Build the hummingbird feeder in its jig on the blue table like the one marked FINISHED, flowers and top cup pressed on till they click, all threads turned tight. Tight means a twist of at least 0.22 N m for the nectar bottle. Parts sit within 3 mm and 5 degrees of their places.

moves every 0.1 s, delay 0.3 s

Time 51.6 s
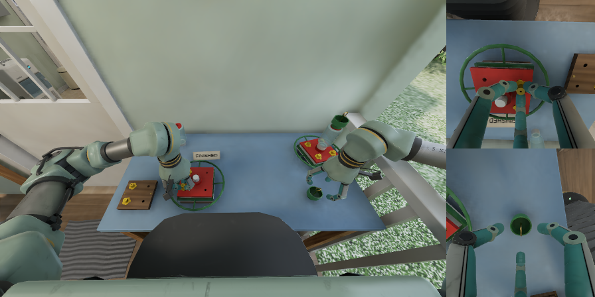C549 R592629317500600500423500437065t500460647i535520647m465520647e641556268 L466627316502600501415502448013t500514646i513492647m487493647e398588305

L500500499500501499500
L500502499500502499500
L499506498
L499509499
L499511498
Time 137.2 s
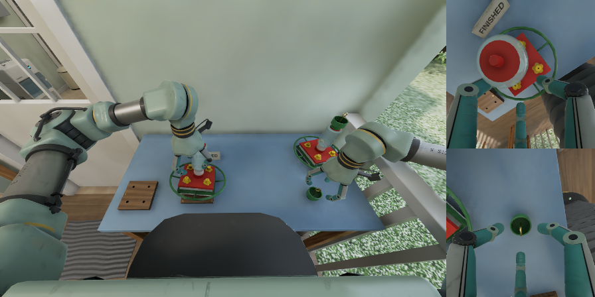C549 R592630317500600500423500437065t500460647i535520647m465520647e641556268 L476608326500600499600500497063t500539646i535479647m467481646e408563318

L499499498501439499500i498503500
L499498499500439499500i495501500
L499499499500439499500i495501500
L499499499500439500500i496500500
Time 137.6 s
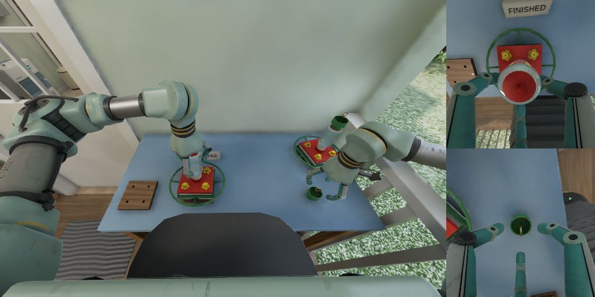C549 R592630317500600500423500437065t500460647i535520647m465520647e641556268 L476608326500600500579500561065t500539647i539480647m467481646e406555317

L499498499500439500500
L499499499500442500500t500496500i496502500m503502500e501482499
L499499498500458500500t500495500i495503500m504502500
L499499498500477500500t500495500
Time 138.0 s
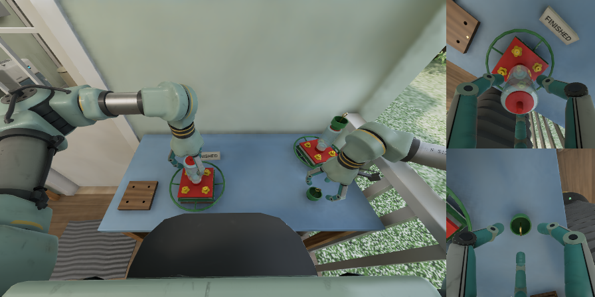C549 R592630317500600500423500437065t500460647i535520647m465520647e641556268 L476608326500600500521500598062t500539647i534480647m466481646e406548317

Lt500495500i495503500m504502500
L499499499500498500500t500496500i499500500m504502501
Lt500499500i498500499m500500501
Lt500495498i492504497m506504498
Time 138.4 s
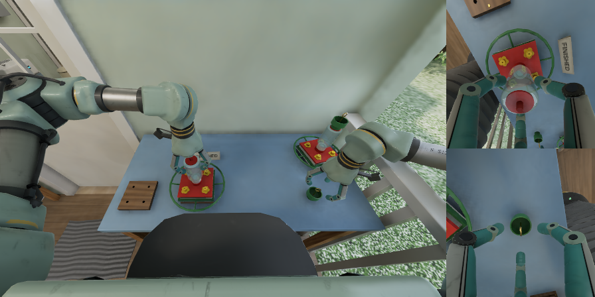C549 R592630317500600500423500437065t500460647i535520647m465520647e641556268 L476608326500600500476500597054t500534647i531483647m470483646e406545316

Lt500490497i485508495m512507495
Lt500486495i481510493m517510493
L499498499500510500500m516509494
L500498499500529500500
L500498499500547500500
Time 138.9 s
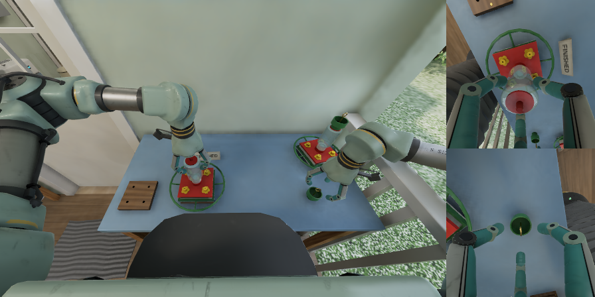C549 R592630317500600500423500437065t500460647i535520647m465520647e641556268 L476609326500600500475500597050t500532646i530484646m472483646e406545316

L500498499500558499500t500488496i484512494
L499498499500561499500i487517494m520502494
L499498499500562500500i491523494m521496495
L498498499500562500500i494528493m520491495e501525501
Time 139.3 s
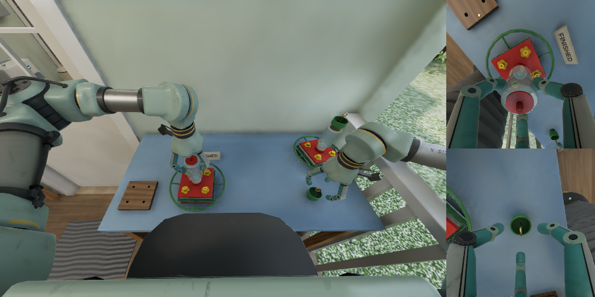C549 R592630317500600500423500437065t500460647i535520647m465520647e641556268 L476609326500600500515500599050t500531646i525476646m469492646e406549317

L498499499500563500500m516490497
L498499500500563500500i497528494m511494497
L499500500500564500500t500482495i499526496m505501499
L500500499500564500500i502525497m499504500
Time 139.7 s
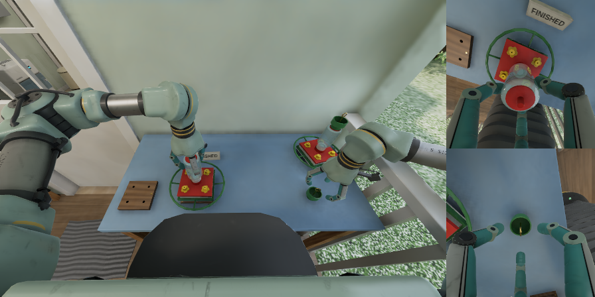C549 R592631317500600500423500437065t500460647i535520647m465520647e641557268 L475609326500600499574500567047t500537647i519475644m479484644e406556317

L501499499500564500500i505524498m502509498e506527501
L501500499500553500500i498516498
L501502499500534500500
hold
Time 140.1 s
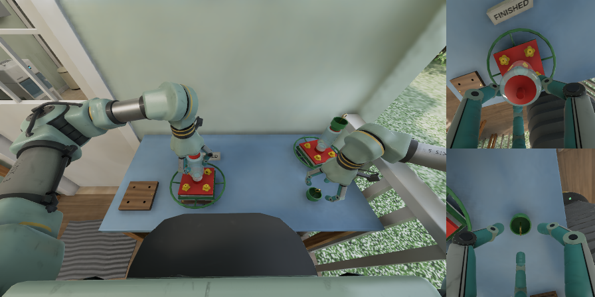C549 R592631317500600500423500437065t500460647i535520647m465520647e641557268 L475608326500600500600500502040t500536647i516479643m483487643e407563318

Lt500490497i503512500m498499501
Lt500493498i507510502m494497503
Lt500496499i510509503m492496503
Lt500497499i509506504m493496503
